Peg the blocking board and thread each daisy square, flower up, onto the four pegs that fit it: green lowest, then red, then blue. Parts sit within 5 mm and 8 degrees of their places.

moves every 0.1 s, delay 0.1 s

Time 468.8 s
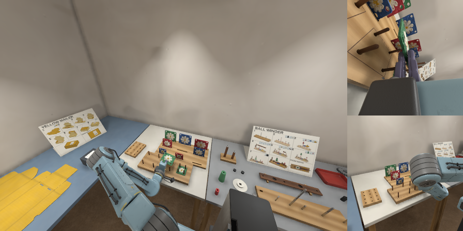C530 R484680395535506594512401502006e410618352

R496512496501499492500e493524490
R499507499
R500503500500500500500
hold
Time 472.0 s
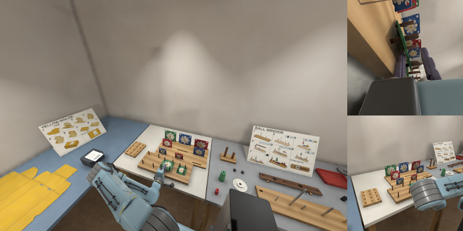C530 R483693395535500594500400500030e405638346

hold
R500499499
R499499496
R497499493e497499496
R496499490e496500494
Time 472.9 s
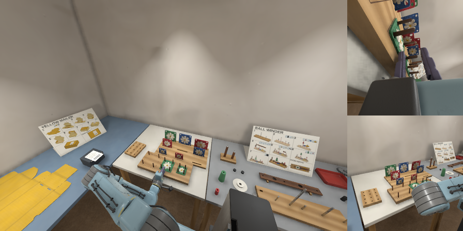C530 R481692388535501594501400500030e402639341

R498478496492515525500e494429495
R498474499492518528500e501418494
R497472502493519528500e509415492
R496471505493520526500e515417488
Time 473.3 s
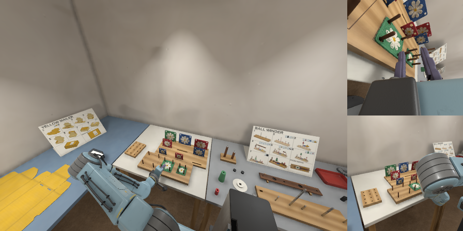C530 R480683387550526582538408506030e400613338

R496471508493519523500e518426484
R495471510493518522500e523433484
R495471511494518522500e527440487
R495472512495518522500e523453486
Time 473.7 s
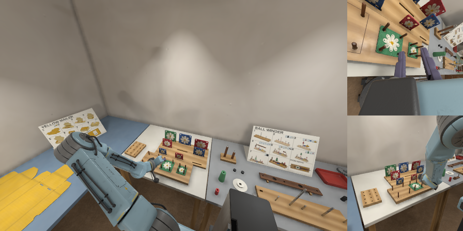C530 R478670391557553563569428499030e408580333

R495476514497516521500
R494479515498515521500
R494480517499515522500
R493481522502516525500e504497502
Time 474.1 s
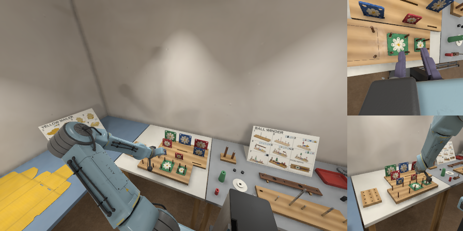C530 R475659397549573547587454482030e415565327

R494483529504519529500e517490513
R496488536507519532500e537480525
R499493540511518533500e549476530
R502497540513516531500
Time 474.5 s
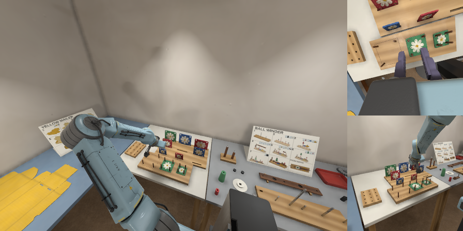C530 R473653410525586544590497456030e423561332

R504500538513513527500
R506502539512511527500
R510503545511510532500
R514505550509509535500
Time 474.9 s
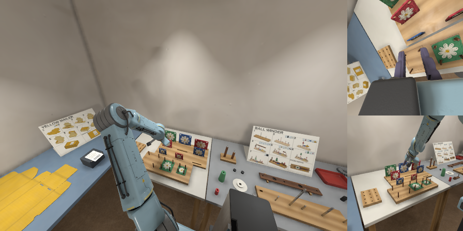C530 R475653429497582558571542443030e442556346

R517507549503508534500
R518508548497509532500
R521510548492510529500
R521512546488511526500
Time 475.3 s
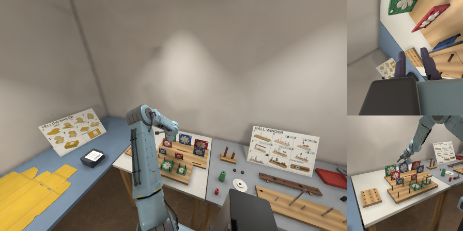C530 R482655451468572562534570437030e462566364

R521514542485513521500
R520514538483514517500
R517513533481515514500
R515512528480517511500
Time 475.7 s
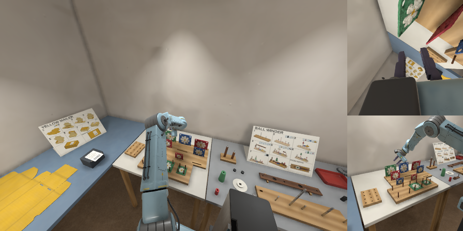C530 R491660469457574552500558418030e477583377

R511511523481517509500
R509511519483517507500
R508511515485516505500
R504510508491509503500
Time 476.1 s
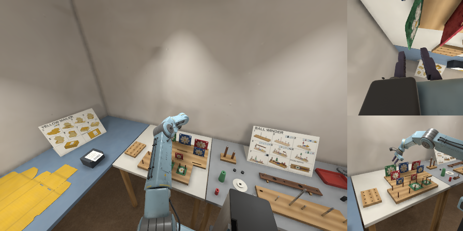C530 R495665478459582541472531409030e485602384

R502510503497503501500
R500506501
hold
R500500500
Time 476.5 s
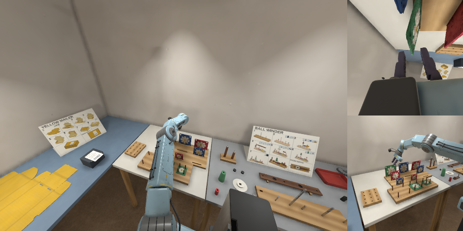C530 R496668479460584538467526409030e488609385

hold
hold
R500509501
R499517502
R498519500498500501500
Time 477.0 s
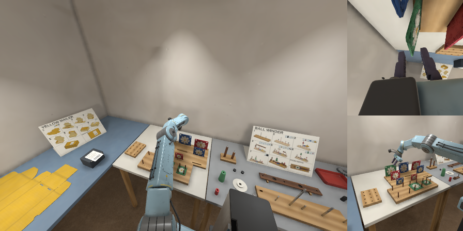C530 R496671480460583538467526409030e489610386

R498515495496500502500
R497509491494500502500
R496505488492500502500
R495502488492500503500
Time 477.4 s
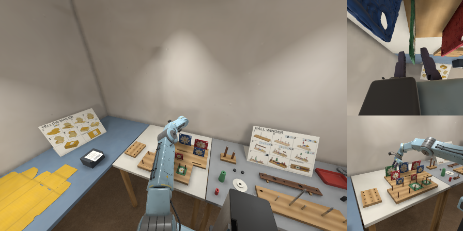C530 R495676477458585532466518408030e490614386

R496502489493500503500
hold
hold
R500500500499500500500
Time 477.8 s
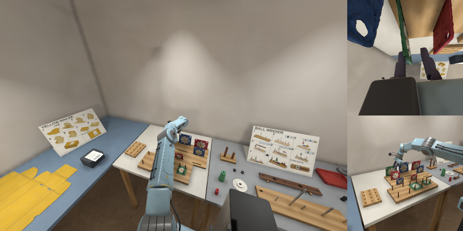C530 R493677474456586526466510407030e489614386

hold
hold
R500500500500500500470
hold
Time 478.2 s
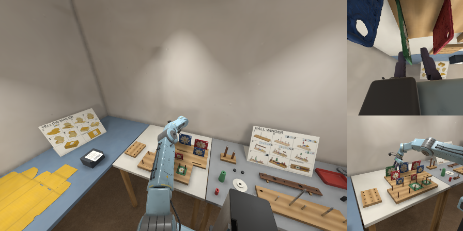C530 R493677474456586525466509407030e490615386

hold
hold
hold
hold
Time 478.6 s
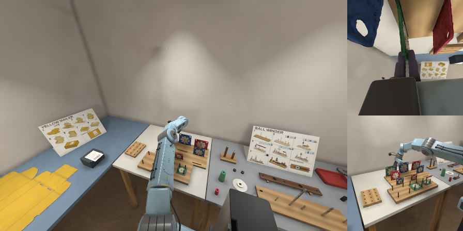C530 R493677474456586525466509407006e490615386

hold
R500497499
R499492499
R499485499
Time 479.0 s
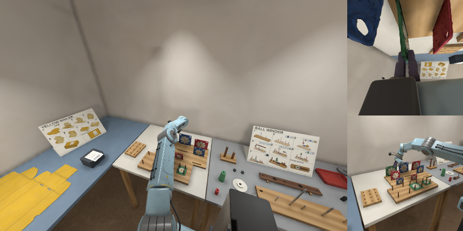C530 R493676473456586525466509407006e489614386

R498479498500499500500
R493468494500494501500
R485458488499489501500
R479453481498485499500e485469494
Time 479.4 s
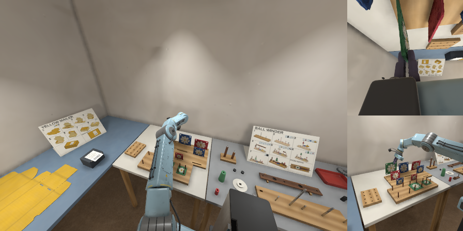C530 R491665471454586522471509405006e488607385

R475453474495480496500e482470491
R473459465491476492500e479473492
R473469458487474489500
R473479454483473485500
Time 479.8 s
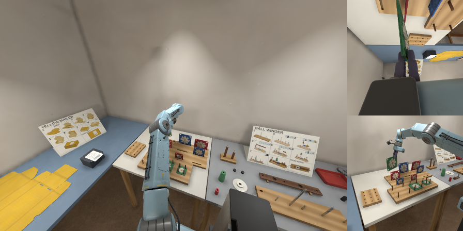C530 R481646459457590500502501400006e480594382

R475486453481472482500
R477493453480472480500
R477498455480473479500
R478503458481473477500
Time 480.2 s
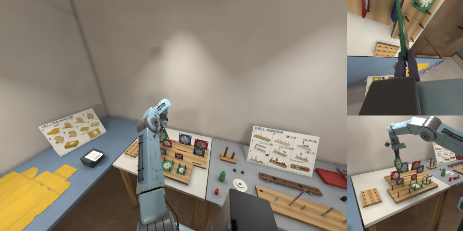C530 R470641438490593464538470412006e466587377

R480507461482474476500
R481511464482473475500
R481515468483473475500
R482519472486472475500
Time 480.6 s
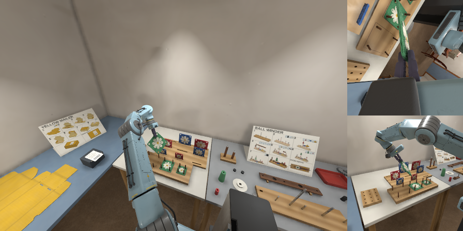C530 R462644422539575447550434443006e445588371

R484522475488471475500
R486525479490470475500
R486529482492468476500
R486531485495467478500
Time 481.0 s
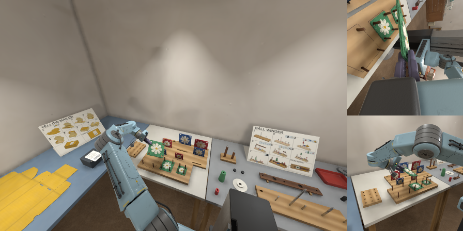C530 R455654412582545464538411476006e422596358

R487533488497466480500
R487535491498464482500
R487535493499463484500
R487533495500463486500
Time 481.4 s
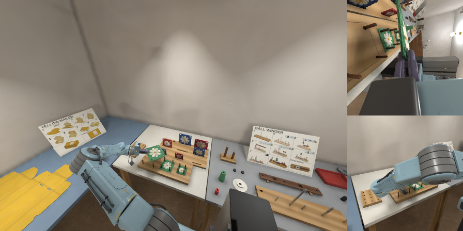C530 R450668407598517510518402495006e403608340

R486532497500464488500
R487529497499468491500
R489525498498473493500
R494517499499483496500e491528472
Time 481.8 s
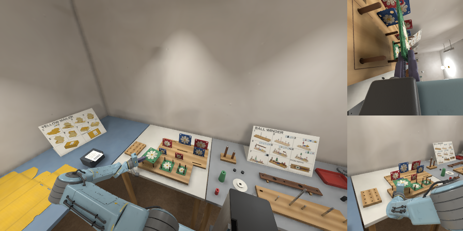C530 R445681405583502556502400500006e391623321

R498509500
hold
R500502500
hold
